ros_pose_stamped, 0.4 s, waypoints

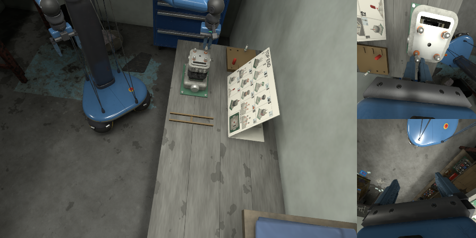R 217 -222 192, 10 0 -99, 0 100 0, 94. L 620 361 231, 0 0 -100, -70 -71 0, 13. Base. Camera 1228 -394 1046, -36 37 -86, 62 78 8
right_pose: {position: {x: 0.2172, y: -0.2218, z: 0.1925}, orientation: {x: 0.000, y: 0.999, z: 0.000, w: 0.052}}
right_gripper: {position: 0.0940}
left_pose: {position: {x: 0.6204, y: 0.3611, z: 0.2313}, orientation: {x: -0.924, y: 0.381, z: 0.000, w: 0.002}}
left_gripper: {position: 0.0129}
base: {forward: 0.0000, left: 0.0000, turn_left: 0.000}

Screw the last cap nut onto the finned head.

right_pose: {position: {x: 0.2176, y: -0.2219, z: 0.1924}, orientation: {x: 0.000, y: 0.999, z: 0.000, w: 0.051}}
left_pose: {position: {x: 0.6213, y: 0.3600, z: 0.2300}, orientation: {x: -0.926, y: 0.377, z: 0.000, w: 0.002}}
left_gripper: {position: 0.0000}
base: {forward: 0.0001, left: 0.0001, turn_left: 0.000}
